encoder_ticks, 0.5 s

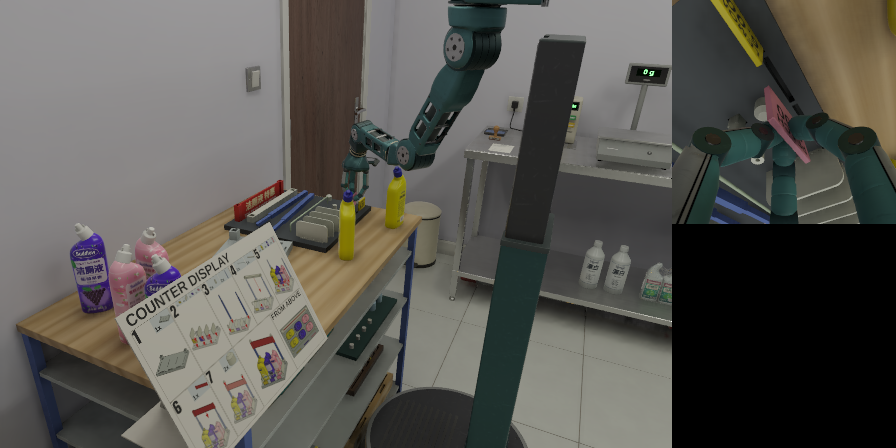R joints 35 23 76 -9 -68 -152, 472 -264 89, 1 18 -98, -51 85 15, 1, tips 0 -7 150, 11 6 152, -5 3 152. Torso joints 838. Base. Camera -140 1268 718, 37 -84 -41, -91 -41 2
2441,2310,2907,1941,1276,321,1,0,-7,150,11,6,152,-5,3,152,838,0,0,2048

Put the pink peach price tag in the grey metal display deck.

2284,2299,3055,1889,1092,385,17,0,10,140,-17,-10,132,18,-10,132,838,0,0,2048
